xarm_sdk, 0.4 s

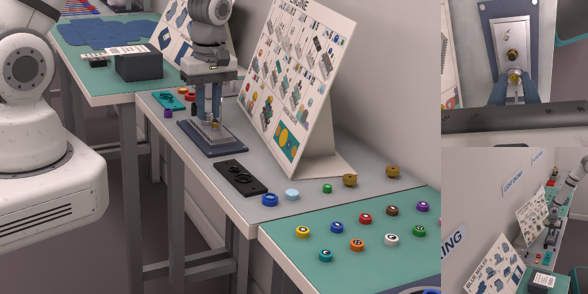R 472 36 52, 0 0 -100, -97 26 0, 23. Base. Camera -191 -827 481, 57 70 -42, 78 -62 2
arm.set_servo_cartesian([472.4, 35.9, 51.9, -179.9, 0.1, -104.9])
arm.set_gripper_position(177)
base.move(0.0, 0.0, 0.0)

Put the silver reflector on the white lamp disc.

arm.set_servo_cartesian([472.6, 35.9, 51.7, -179.9, 0.1, -104.9])
arm.set_gripper_position(292)
base.move(-0.1, 0.0, 0.0)
